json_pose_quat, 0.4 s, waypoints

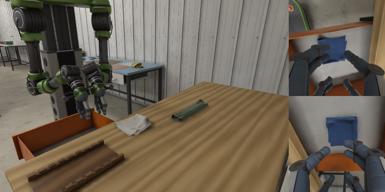R 448 -170 878, 18 2 -98, -98 10 -17, 28, tips 0 -23 145, 12 22 146, -12 22 146. L 457 -77 879, 17 -1 -99, 96 -22 17, 27, tips 0 23 145, 12 -22 147, -12 -22 146. Base. Camera 1226 -561 1279, -65 68 -34, 73 69 -1
{"right": {"position": [0.448, -0.170, 0.878], "rotation": [0.072, -0.670, 0.737, -0.053], "gripper": 0.028, "thumb": [0.000, -0.023, 0.145], "index": [0.012, 0.022, 0.146], "middle": [-0.012, 0.022, 0.146]}, "left": {"position": [0.457, -0.077, 0.879], "rotation": [0.057, 0.778, 0.623, 0.064], "gripper": 0.027, "thumb": [0.000, 0.023, 0.145], "index": [0.012, -0.022, 0.147], "middle": [-0.012, -0.022, 0.146]}, "base": [0.000, 0.000, 0.000]}

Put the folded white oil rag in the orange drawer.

{"right": {"position": [0.572, -0.103, 0.936], "rotation": [0.022, -0.671, 0.741, -0.027]}, "left": {"position": [0.587, -0.010, 0.937], "rotation": [0.027, 0.780, 0.624, 0.019], "thumb": [0.000, 0.023, 0.146], "index": [0.012, -0.022, 0.146], "middle": [-0.012, -0.022, 0.147]}}
